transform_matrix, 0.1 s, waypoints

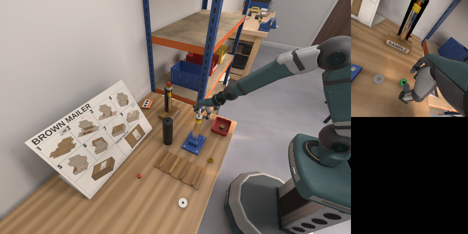R 618 -79 808, 7 16 -98, 92 -40 0, 22, tips 17 21 107, 17 73 107, 6 43 74. Base. Camera 526 598 1440, 24 -68 -70, -93 -36 3
matrix: 0.393 0.917 0.069 0.618 0.903 -0.399 0.159 -0.079 0.174 0.000 -0.985 0.808; gripper: 0.022; thumb: 0.017 0.021 0.107; index: 0.017 0.073 0.107; middle: 0.006 0.043 0.074
base: 0.000 0.000 0.000

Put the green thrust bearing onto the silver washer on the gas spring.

matrix: 0.384 0.921 0.071 0.618 0.906 -0.390 0.163 -0.079 0.178 0.002 -0.984 0.774; index: 0.017 0.073 0.108
